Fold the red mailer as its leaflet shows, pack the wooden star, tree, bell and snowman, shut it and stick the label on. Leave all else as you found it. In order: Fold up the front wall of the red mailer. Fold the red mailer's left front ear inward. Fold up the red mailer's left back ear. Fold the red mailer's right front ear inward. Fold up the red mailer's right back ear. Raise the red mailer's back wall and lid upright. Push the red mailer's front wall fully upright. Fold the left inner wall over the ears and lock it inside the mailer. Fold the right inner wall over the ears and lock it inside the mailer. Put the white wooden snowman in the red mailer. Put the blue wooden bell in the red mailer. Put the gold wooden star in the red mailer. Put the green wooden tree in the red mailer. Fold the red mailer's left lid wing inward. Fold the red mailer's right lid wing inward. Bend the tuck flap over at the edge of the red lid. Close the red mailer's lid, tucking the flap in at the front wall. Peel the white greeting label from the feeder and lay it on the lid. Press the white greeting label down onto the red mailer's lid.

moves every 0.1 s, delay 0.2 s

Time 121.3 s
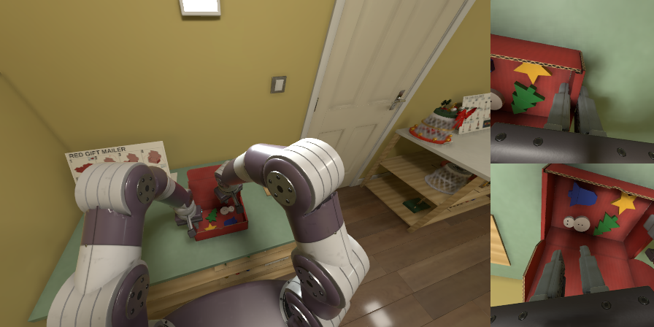C541 R479638354492594533421514441024e517540292 L442668339497599510403500477013e443552296

hold
hold
L500500500
hold
hold
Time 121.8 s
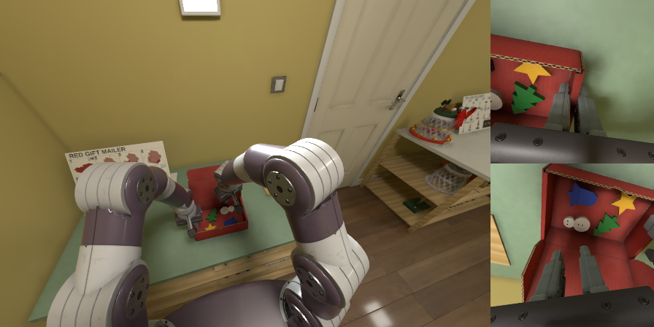C541 R479638354492594533421514441024e517540292 L442668339497599510403500477013e443552296

hold
L500499499
hold
hold
hold
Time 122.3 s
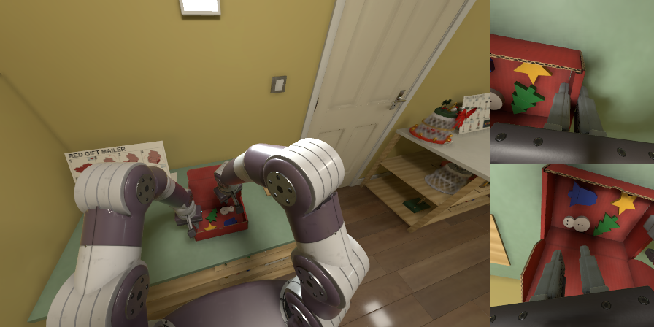C541 R479638354492594533421514441024e517540292 L442668339497599510403500477013e443552295

R500499499500499500476 L500499499500500500540
R498493500501495498500 L500499499500500500540
R496487501502490496500 L501497499500500500540
R495482501503486495500 L502488497501500497540
R494479501504484494500 L502479495502500493539
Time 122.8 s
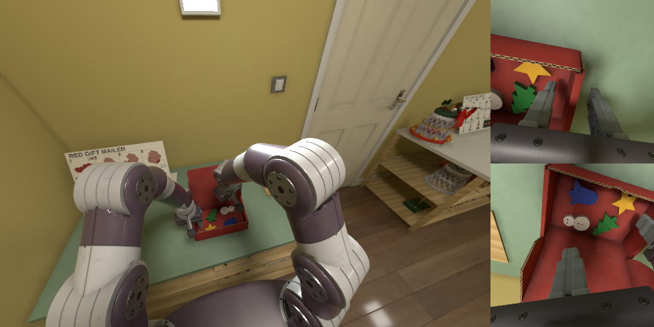C541 R478636354492594534424516437000e517540291 L442667339498599510403500477054e443552295

R494478501504484493500 L494475493502500490500
R494479501504484493500 L485478492502500488500
R493479502503483494500 L474489493502499487500
R493479503503483494500 L468502494502500489500
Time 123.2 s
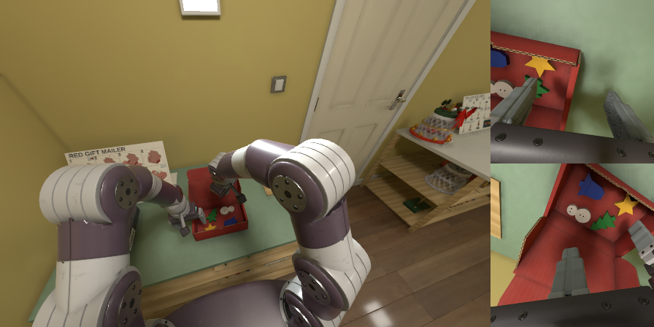C541 R476627355493593537445527421000e518538288 L439658337511599513404514477093e438546287

R494479504504484493500 L476512496501500493500
R494480504504484493500 L488517498501500497500
R494480505503484494500 L497517498
R494480505503484494500 L500513499
